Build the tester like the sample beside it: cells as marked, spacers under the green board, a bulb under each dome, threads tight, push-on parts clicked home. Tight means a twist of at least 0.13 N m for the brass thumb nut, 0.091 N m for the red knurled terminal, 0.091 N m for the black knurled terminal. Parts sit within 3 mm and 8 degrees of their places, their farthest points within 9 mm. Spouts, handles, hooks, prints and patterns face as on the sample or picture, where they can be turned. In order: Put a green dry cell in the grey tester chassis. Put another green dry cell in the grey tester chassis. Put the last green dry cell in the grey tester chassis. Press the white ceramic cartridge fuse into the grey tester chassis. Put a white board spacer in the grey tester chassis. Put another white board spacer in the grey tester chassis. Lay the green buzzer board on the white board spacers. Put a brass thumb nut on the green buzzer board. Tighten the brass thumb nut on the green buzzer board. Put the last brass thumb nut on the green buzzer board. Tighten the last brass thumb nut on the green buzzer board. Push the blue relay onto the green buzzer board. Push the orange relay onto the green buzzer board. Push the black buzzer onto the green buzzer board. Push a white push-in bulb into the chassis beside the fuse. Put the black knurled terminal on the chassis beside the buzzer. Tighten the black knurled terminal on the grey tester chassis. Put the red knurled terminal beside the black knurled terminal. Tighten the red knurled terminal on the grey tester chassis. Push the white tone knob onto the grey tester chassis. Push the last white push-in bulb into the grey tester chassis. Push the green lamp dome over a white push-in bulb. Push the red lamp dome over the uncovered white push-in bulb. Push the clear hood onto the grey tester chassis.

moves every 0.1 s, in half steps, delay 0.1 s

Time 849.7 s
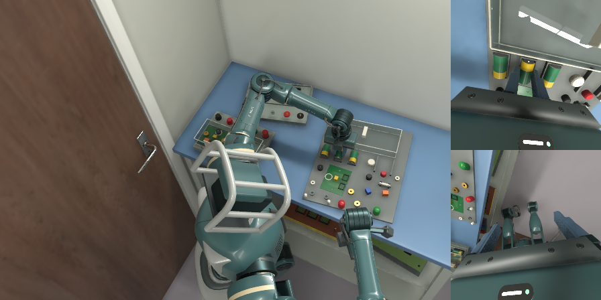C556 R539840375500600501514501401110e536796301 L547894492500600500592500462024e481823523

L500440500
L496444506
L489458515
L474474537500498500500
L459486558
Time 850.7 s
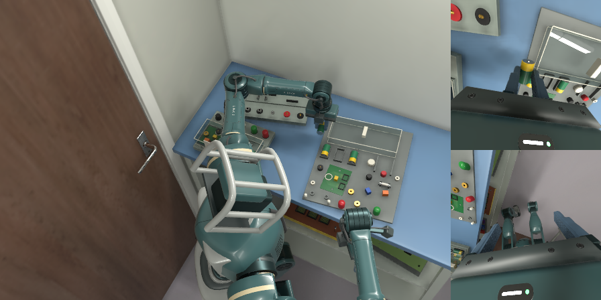C556 R539840375500600501514501401110e536796301 L531879515500600500594500465024e458823527

L439500589500496500500
L439500587502496500500
L439500587502496500500
Re500500498 L439500587500496500500e456514492
L441500587500496502500
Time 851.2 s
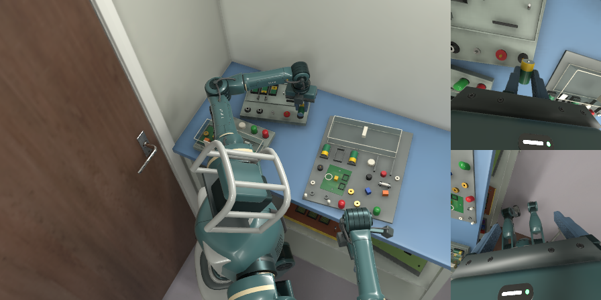C556 R539840375500600501514501401110e536796301 L514879539500600500595500468024e441826526

L441500587502496500500
L439502587502496500500
L439500587500496500500
L441500587500496500500
L448502579502496500500
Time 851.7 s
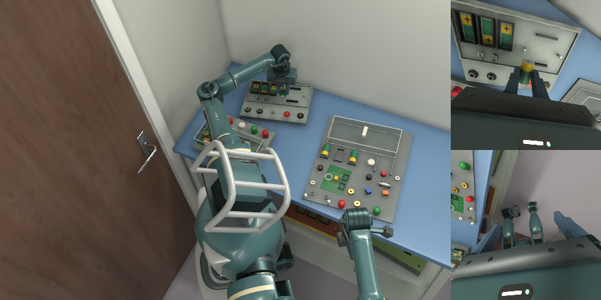C556 R539840375500600501514501401110e536796301 L498880563500600499596500472024e434828524

L454504566502496502500
L469504546502496502500
L482506527e506506500
L493504512
hold
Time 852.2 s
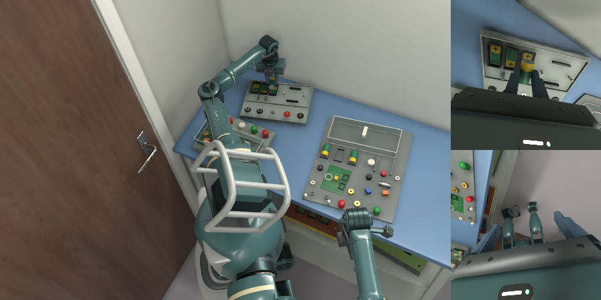C556 R539840375500600501514501401110e536796301 L489881576500600500597500475024e435827524

hold
hold
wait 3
L502506498
L504512498
L504522498
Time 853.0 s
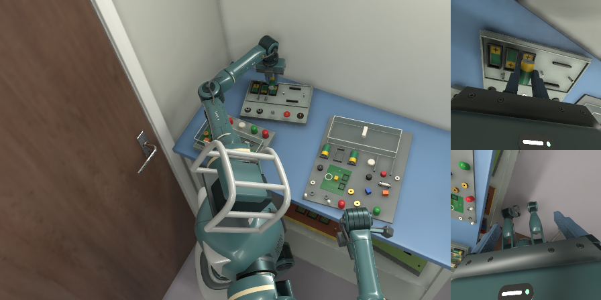C556 R539840375500600501514501401110e536796301 L489882576499600500597501475024e435828524

L502528500
L500526500
L500520500
L500514500
L500512500
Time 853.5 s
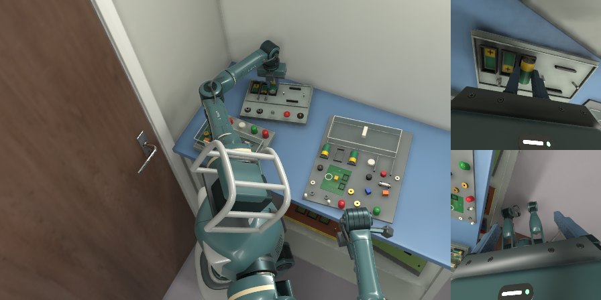C556 R539840375500600501514501401110e536796301 L489888576499600500597501475024e435828524

hold
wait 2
L498504500
L498510500
L498514500
L498518500
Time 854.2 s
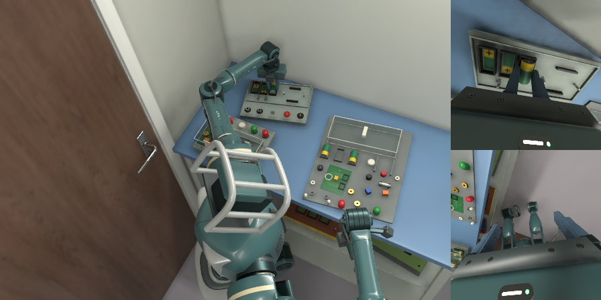C556 R539840375500600501514501401110e536796301 L489889576500600500597500475024e435828524

L498522500
L500522500
L500524500
L500528500
L498534500
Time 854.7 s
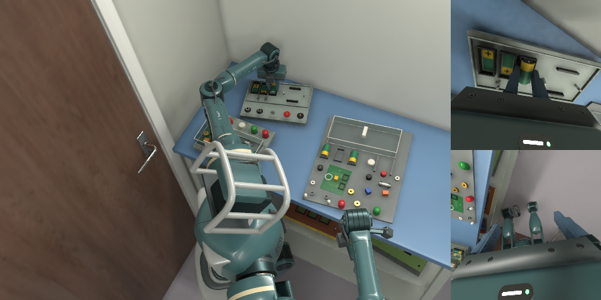C556 R539840375500600501514501401110e536796301 L489890576500600500597500475024e436827524

L500504502
hold
hold
hold
hold
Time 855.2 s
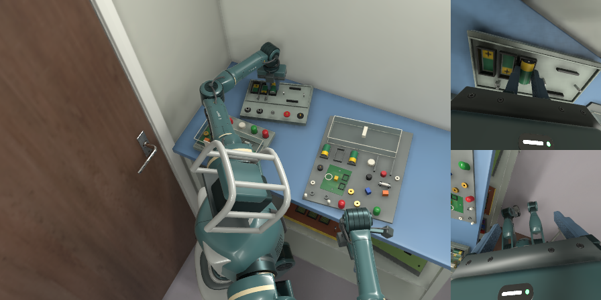C556 R539840375500600501514501401110e536796301 L489890576499600500597501475024e436827524

hold
L500504498
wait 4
L500500500
hold
hold
hold
L500500500500500500510
L500500500500500500506
hold
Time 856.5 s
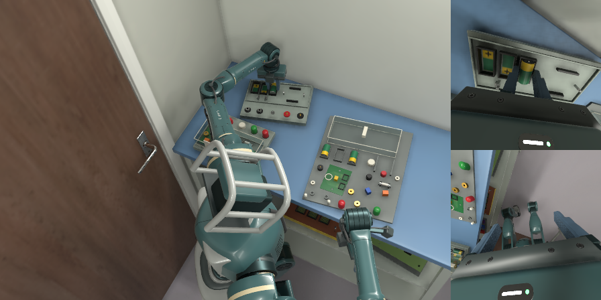C556 R539840375500600501514501401110e536796301 L489890576499600500597501475033e436827524

hold
L500496500
L500488500
L502480492498500500507
L509474480
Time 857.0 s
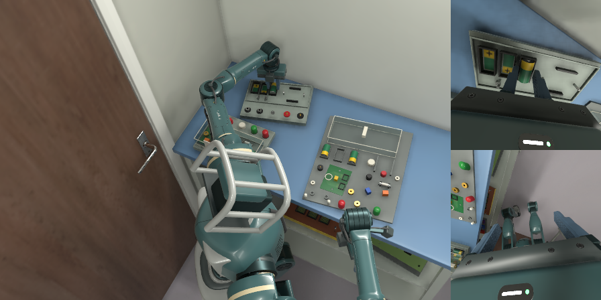C556 R539840375500600501514501401110e536796301 L489889576500600500597501475030e435827524

L522474461500502500500
L538480436
L547490416500504500500
L551496407
L553500405498504500500
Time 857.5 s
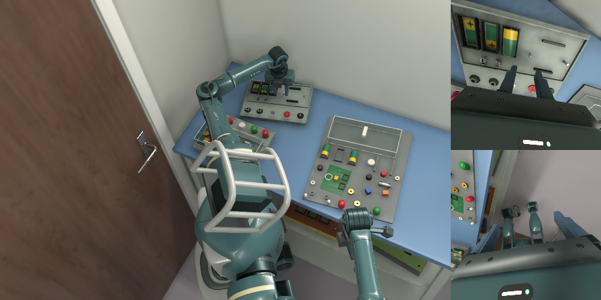C556 R539840375500600501514501401110e536796301 L498884560500600500596500473037e433827524

L555500403498504500500e516502503
L555500405498504500500e522502505
L555500405500504500500e530498508
L555502403500504500500
L555500405498504500500
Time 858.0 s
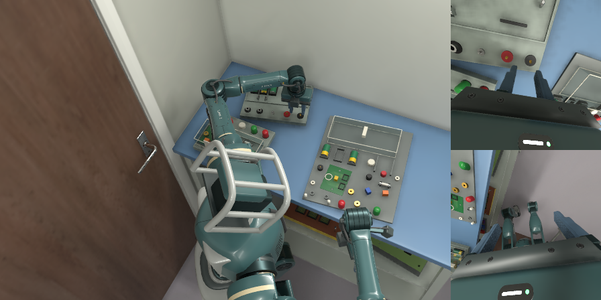C556 R539840375500600501514501401110e536796301 L513884534500600501595501469037e437827525

L555500405498504500500
L553500405498504500500
L553500405498504498500
L551502409500504498500
L547504418500504500500
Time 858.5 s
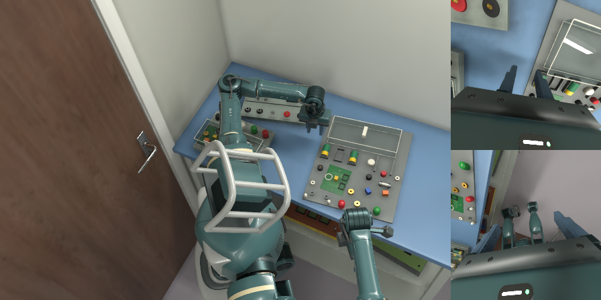C556 R539840375500600501514501401110e536796301 L527884509500600500594500466037e453824527

L536506438498504500500
L524508459498504500500
L513508479
L504506492
hold
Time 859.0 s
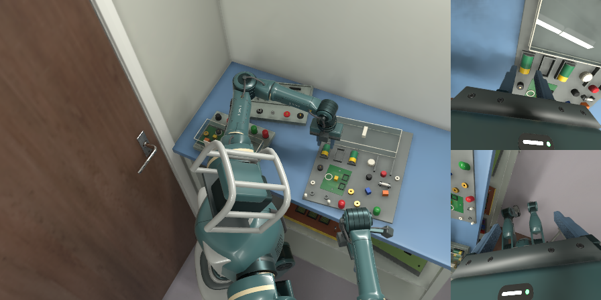C556 R539840375500600501514501401110e536796301 L535885496500600500593500463037e466823526

hold
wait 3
L502508502
L502516502502502500500e504496498
L502530502e506498498
L500538500
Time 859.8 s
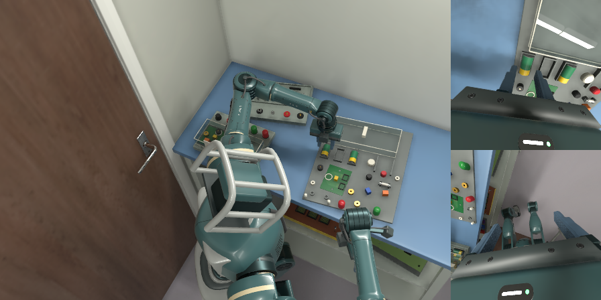C556 R539840375500600501514501401110e536796301 L535887497500600500593500463037e466823526

L500536500
L500524500
hold
L500502500
hold
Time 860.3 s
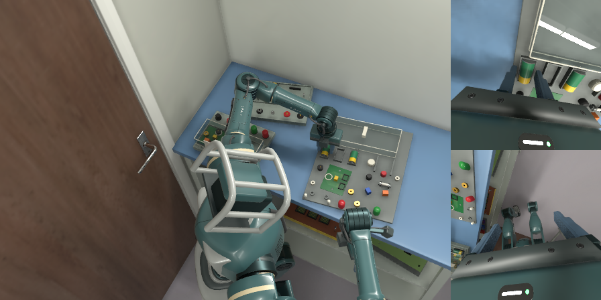C556 R539840375500600501514501401110e536796301 L535895497500600500593500462037e467824526

L500500500500500500463
hold
hold
hold
hold
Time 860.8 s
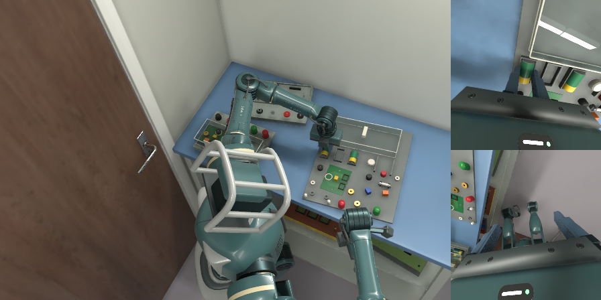C556 R539840375500600501514501401110e536796301 L535895497500600500593500462024e467824526

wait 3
L500488500
L500472500
L500450500
L500438502
L493444510
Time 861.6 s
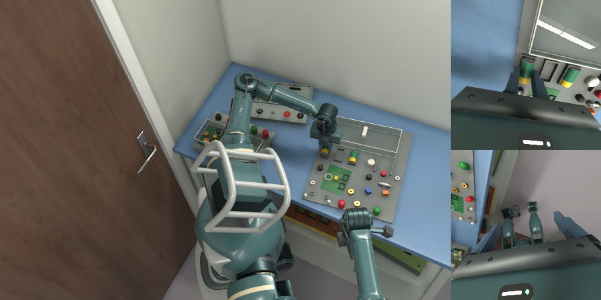C556 R539840375500600501514501401110e536796301 L535889497500600500593500462024e467823526

L485462523
L469478546500498500500
L454488570
L443494585500496500500
L439498591500496500500
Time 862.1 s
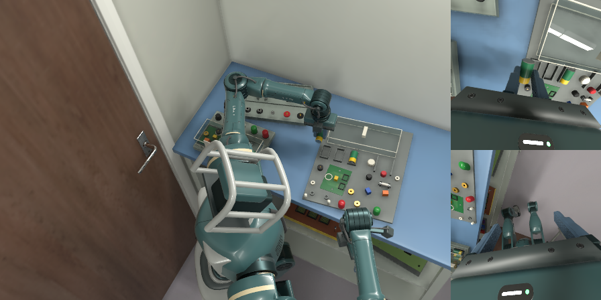C556 R539840375500600501514501401110e536796301 L528880506500600500593500463024e456823527

L439500593500496500500
L437500595500496502500
L437500593502496502500e443514487
L437500593502496500500e449520485
L437500593502496500500e457514488
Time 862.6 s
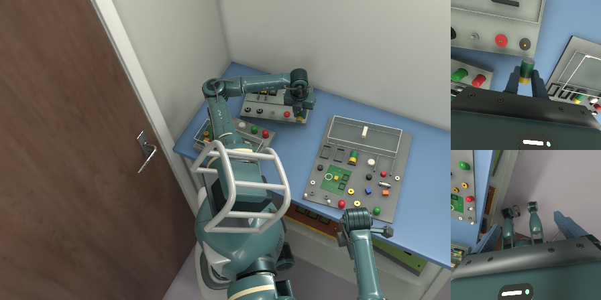C556 R539840375500600501514501401110e536796301 L512879531500600500594500467024e437826525

L439500593500496500500e465510488
L439500593500496500500
L439500593502496500500
L437500593502496500500
L439500593502496500500
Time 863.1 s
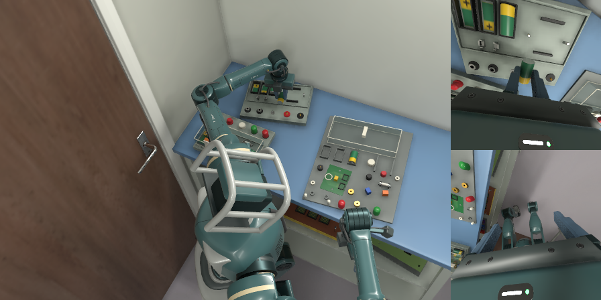C556 R539840375500600501514501401110e536796301 L495879556500600500595500470024e428829522

L445502585502496500500
L452502573502496502500
L465504552
L480506531500498500500e510508503
L493504514e504508500
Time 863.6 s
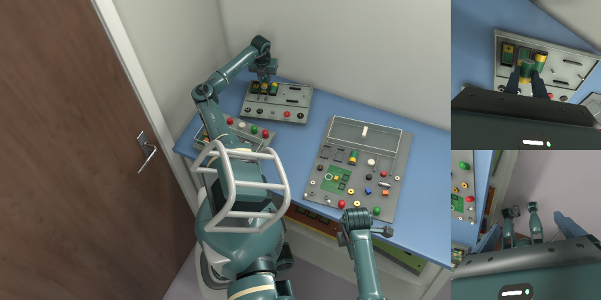C556 R539840375500600501514501401110e536796301 L481880576499600500596501474024e429828522

hold
hold
hold
hold
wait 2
L500508500
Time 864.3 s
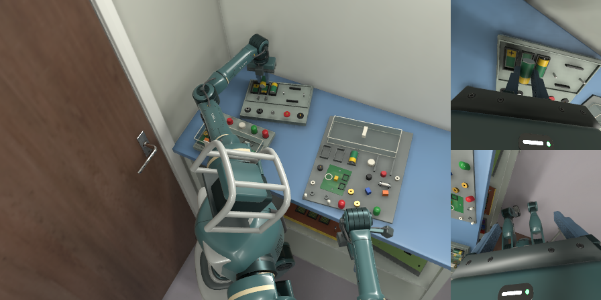C556 R539840375500600501514501401110e536796301 L480880578500600500597500474024e430829522

L500516502
L500526502
L500530500
L500528500
L500522500
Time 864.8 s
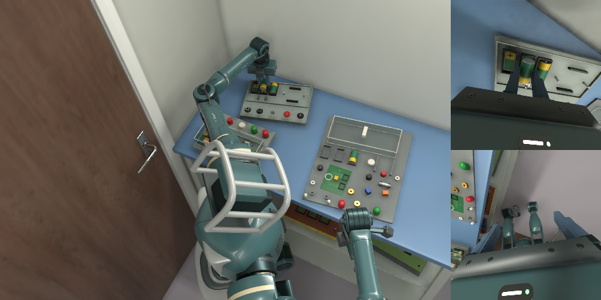C556 R539840375500600501514501401110e536796301 L480886578499600500597500474024e430829523

L500516500
L500512500
L500510500
hold
hold
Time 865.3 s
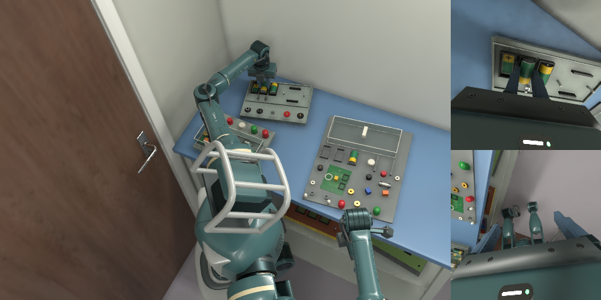C556 R539840375500600501514501401110e536796301 L480889578500600500597500474024e430829523

L500510500
L500514500
L500520500
L500524500
L498526500500500502500
L498530502
L500532502
